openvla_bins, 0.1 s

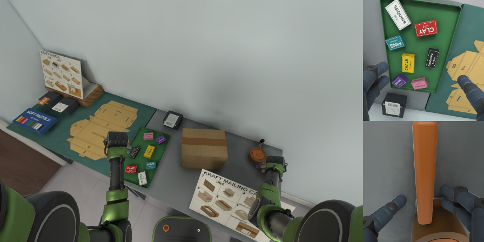R 536 310 1000, -5 45 89, -100 4 -7, 51, tips 0 -35 145, 12 33 146, -12 34 146. L -317 161 876, 9 43 90, -96 -21 20, 105, tips 0 62 146, 12 -60 147, -12 -60 147. Base. Camera 1025, 0 -59 -81

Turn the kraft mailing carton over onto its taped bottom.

128 127 126 128 128 128 105 128 128 128 128 128 128 128 128 128 128 128 128 128 128 128 213 128 128 128 128 128 128 128 128 128 128 128 128
